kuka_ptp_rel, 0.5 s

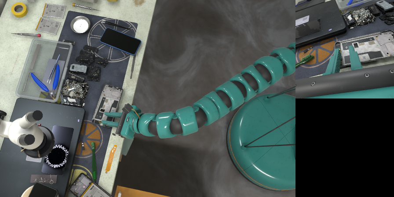R joints -28 31 -9 3 -49 -21 -122, 867 244 776, 88 -7 -47, -8 -100 0, 21. Torso joints 312. Camera 670 532 1913, 6 -33 -94, -98 -20 1

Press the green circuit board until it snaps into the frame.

PTP_REL {A1 0.19, A2 -0.38, A3 -0.15, A4 0.25, A5 -0.40, A6 0.01, A7 0.10}
